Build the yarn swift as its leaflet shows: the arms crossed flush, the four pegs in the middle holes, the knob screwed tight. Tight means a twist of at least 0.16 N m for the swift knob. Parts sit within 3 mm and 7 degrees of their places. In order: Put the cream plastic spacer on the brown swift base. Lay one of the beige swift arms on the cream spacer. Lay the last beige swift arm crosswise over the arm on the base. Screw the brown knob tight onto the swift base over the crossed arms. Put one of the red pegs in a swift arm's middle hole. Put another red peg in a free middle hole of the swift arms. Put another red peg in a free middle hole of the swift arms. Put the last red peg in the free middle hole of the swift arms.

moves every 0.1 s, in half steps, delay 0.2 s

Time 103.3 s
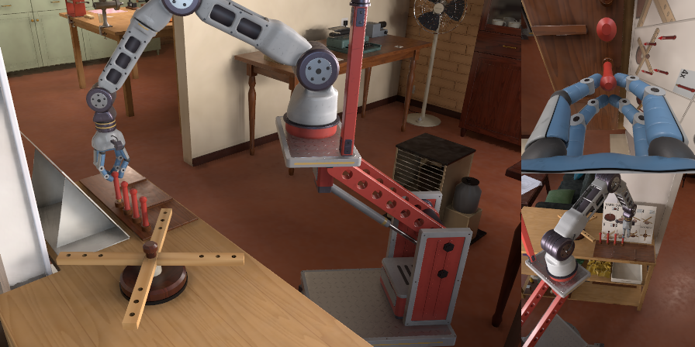C527 R385674588500600500424500435013t519486647i518515647m482507647r482494647e447541595

R500486500i500484494
R500486500
R500486500
R500488500
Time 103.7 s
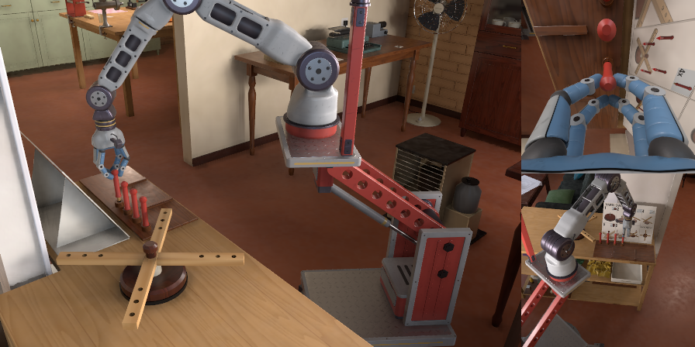C527 R385672588500600500424500435011t519487646i518514646m482506647r482495647e448539595

hold
hold
hold
R500472496
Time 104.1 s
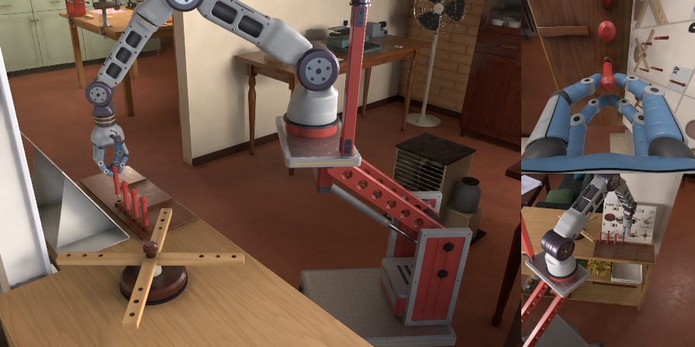C527 R385670588500600500424500435011t519487646i518514646m482506647r482495647e449538595

R499446488
R496430465
R494436439
R505454412
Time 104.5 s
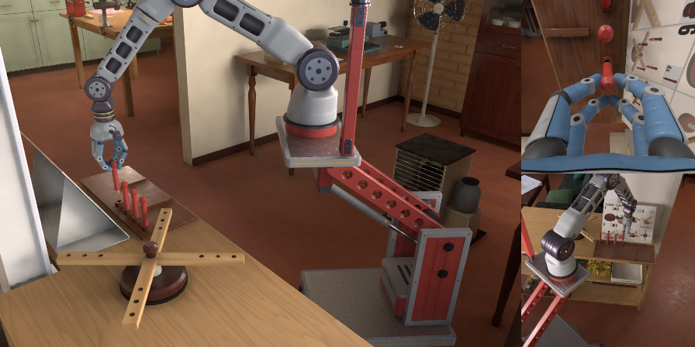C527 R385662586500600500424500435011t519487646i518514646m482506647r482495647e453533593

R517478399
R527492394
R533494395
R537494395
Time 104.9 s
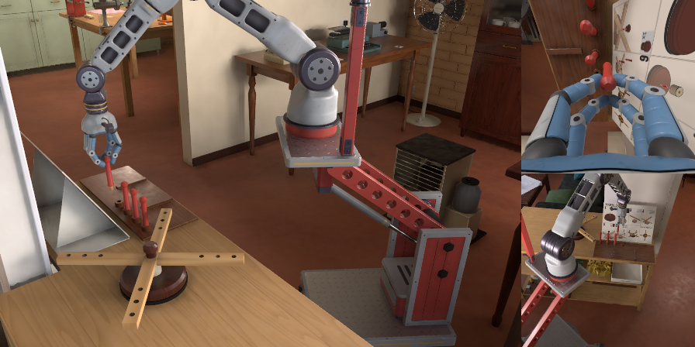C527 R387654567500600500424500435011t519487646i518514646m482506647r482495647e457530582

R539496398
R539496398
R539498398
R539498398
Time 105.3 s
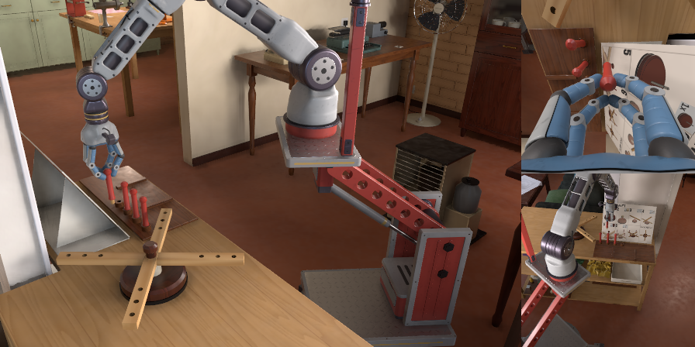C527 R395653545500600500424500435011t519487646i518514646m482506647r482495647e462529570

R541498398
R541498398
R541498400
R543500400
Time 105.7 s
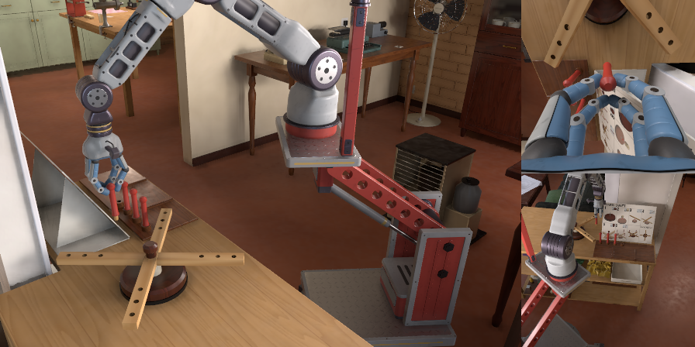C527 R404652522500600500424500435011t519487646i518514646m482506647r482495647e467530558

R543498398
R541498398
R541498400
R543500398
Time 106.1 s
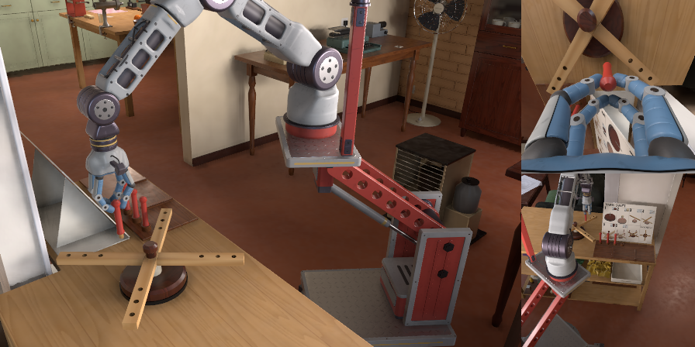C527 R413652500500600500424500435011t519487646i518514646m482506647r482495647e472534546

R543498398
R541500400
R541500400t500509497i500487495m500485493r500515493
R541502400t500505498i500492497m500490496r500510495
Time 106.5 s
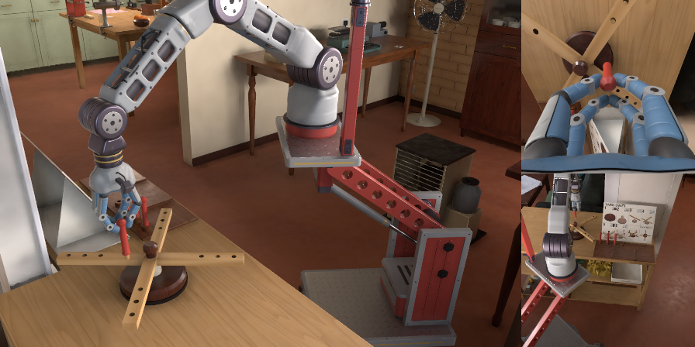C527 R422652478500600500424500435011t519487646i518514646m482506647r482495647e477540535

R538506408t500504499i500494498m500492497r500509497
R527520435r500509496
R516530463t500505498i500493498m500491496
R505522487i500493497r500510495
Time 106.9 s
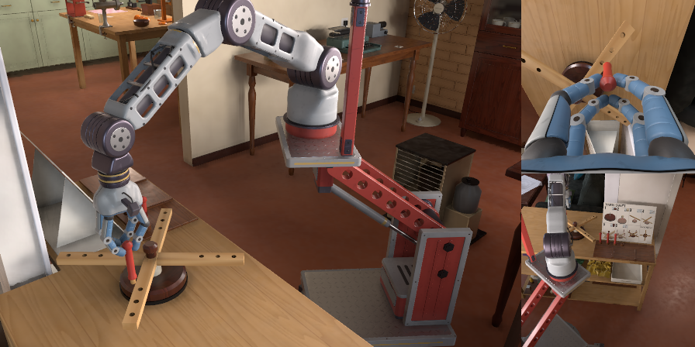C527 R431653458500600500424500435012t519486646i518514646m482507647r482495647e482551525

R502508496
R500500500i500492497
hold
hold
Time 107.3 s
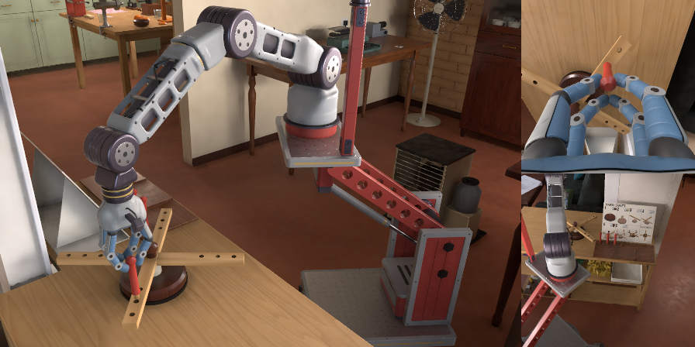C527 R432656455500600500424500435012t519486646i518514646m482507647r482495647e482553524

R498504500
R496508498
R496514498
R500520500
R500524500
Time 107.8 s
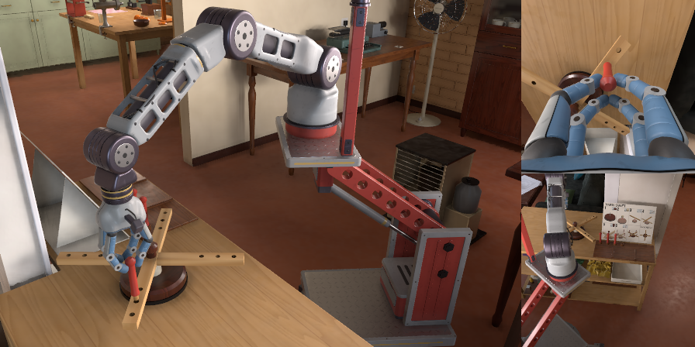C527 R431657454500600500424500435012t519486646i518514646m482507647r482495647e481555523

R500524500
R500516500
hold
hold
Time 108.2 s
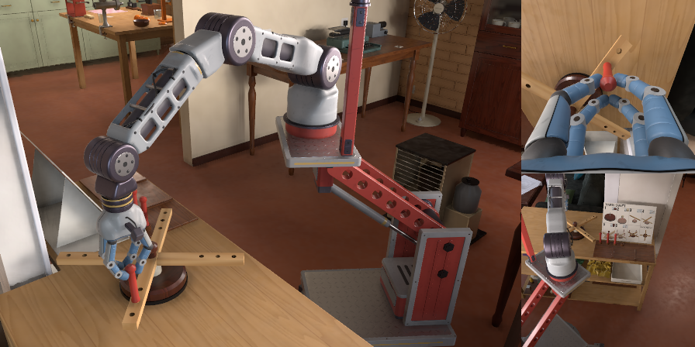C527 R431662454500600500424500435012t519486646i518514646m482507647r482495647e481558522

Rt500504499i500494498m500493497r500507497
Rt500501499i500498499m500497499r500502499
Rt500499500i500501500m500501500r500499500
hold
Rt500499500i500501500m500501500
Rt500499500i500501500m500501500r500499500
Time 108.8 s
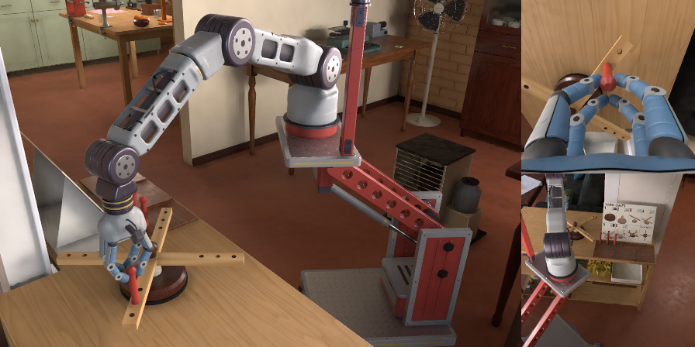C527 R431663454500600500424500435014t519485646i518516647m482508647r482494647e481558523

Rt500497500i500503500m500503500r500497500
Rt500494500i500506500m500508499r500492499
Rt500490500i500510500m500514499r500486499
Rt500490500i500510500m500514500r500484500
Rt500494500i500506500
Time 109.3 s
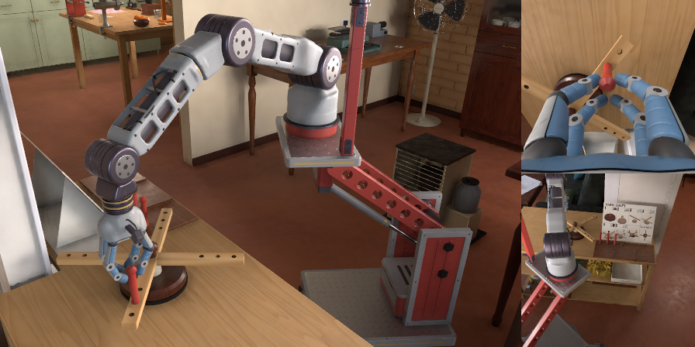C527 R431663454500600500424500435023t519481646i518519647m482513647r482489647e481558523

R497484506t500499500i500502500m500505500r500493500
R497462514t500502500i500499500
R488456541i500498500
R476468572
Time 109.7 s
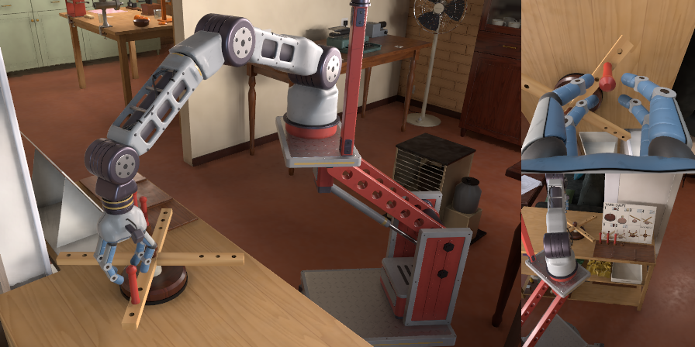C527 R431660455500600500424500435037t519473646i518527647m482524647r482476647e481554524

R468484591
R468498597
R467506599
R467508599
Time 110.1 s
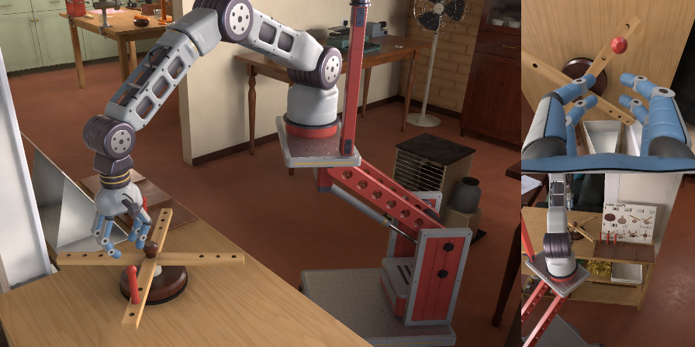C527 R426655471500600499424500435034t519475646i518525647m482525647r482475647e478542534

R469508599
R469508601
R469506601
R467508599
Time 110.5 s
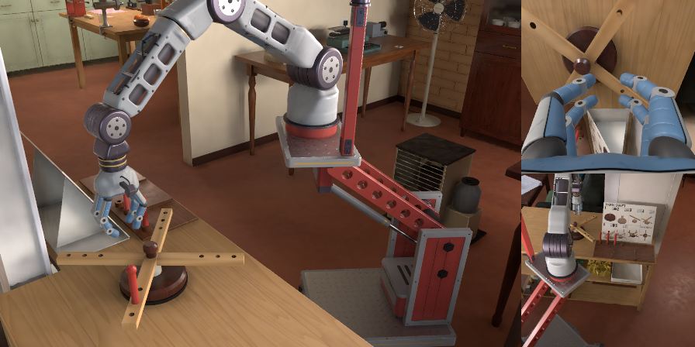C527 R419656493500600499424500435034t519475646i518525647m482525647r482475647e473535544

R469508599
R469508599
R471506602
R471508600
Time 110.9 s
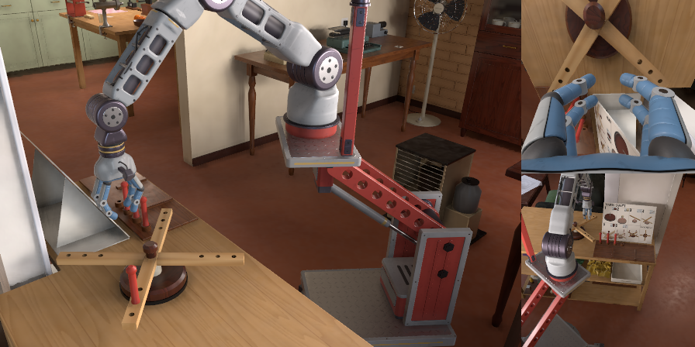C527 R412658514500600499424500435034t519475646i518525647m482525647r482475647e468531555

R471508600
R471508600
R473508602
R473508602
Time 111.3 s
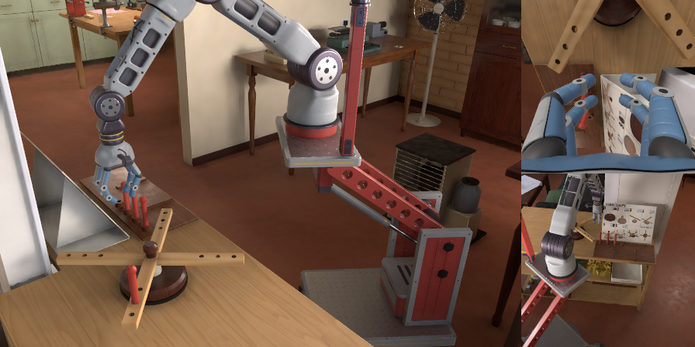C527 R406660536500600499424500435034t519475646i518525647m482525647r482475647e463529567

R473508602
R473508600
R473510598
R474514594
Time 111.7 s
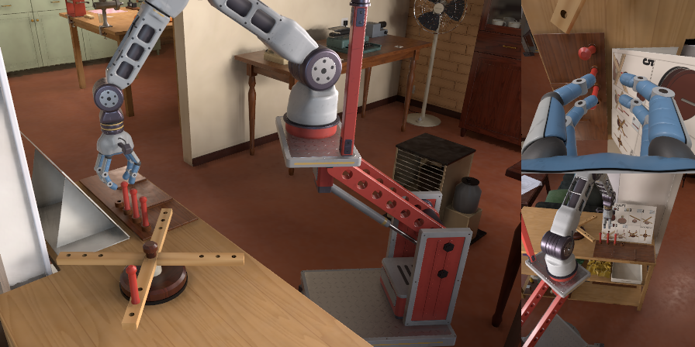C527 R400662558500600499424500435034t519475646i518525647m482525647r482475647e459528579

R480522570
R490532541
R496526518
hold
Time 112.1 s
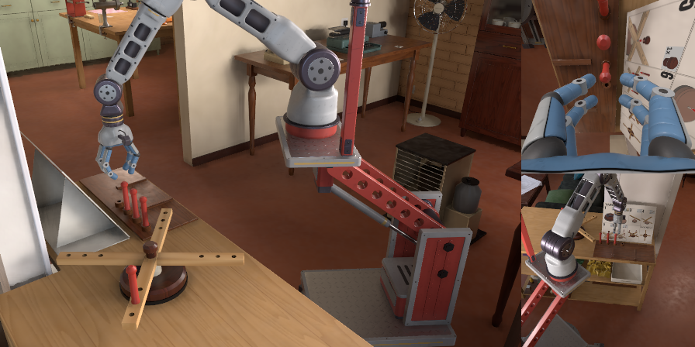C527 R395666576500600500424500435034t519475646i518525647m482525647r482475647e454532588

hold
hold
R500510498
R498520498
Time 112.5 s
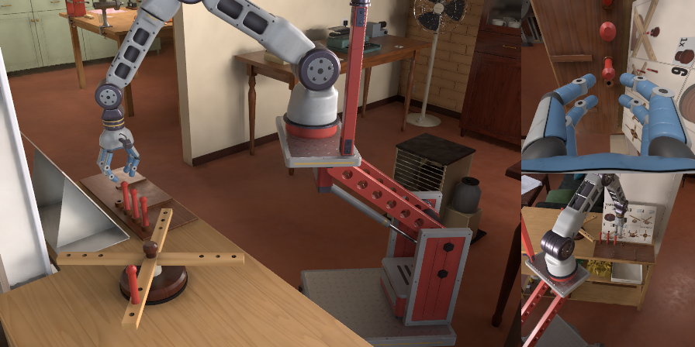C527 R395668577500600500424500435034t519475646i518525647m482525647r482475647e454532588

R498532500
R500538500
R502542500
R502540500
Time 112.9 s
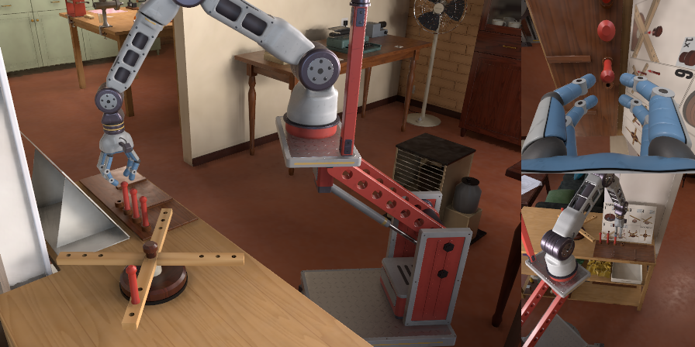C527 R395673577500600500424500435034t519475646i518525647m482525647r482475647e451537588

R500530500
R500520500
hold
hold
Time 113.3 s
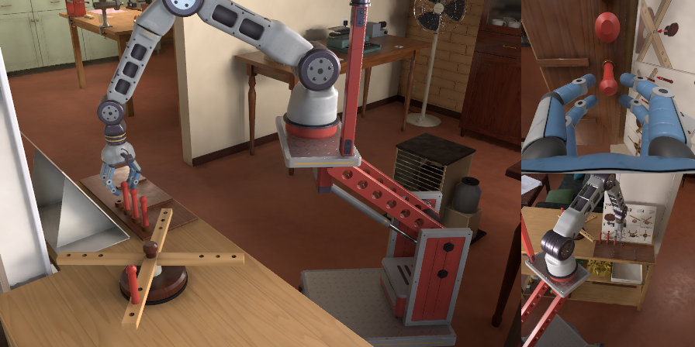C527 R395681577500600500424500435034t519475646i518525647m482525647r482475647e448541587

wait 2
Rt500503500i500497500m500496500r500503500
Rt500505500i500495500m500495500r500505500
Rm500495500
Rt500505500i500495500m500495500r500505500
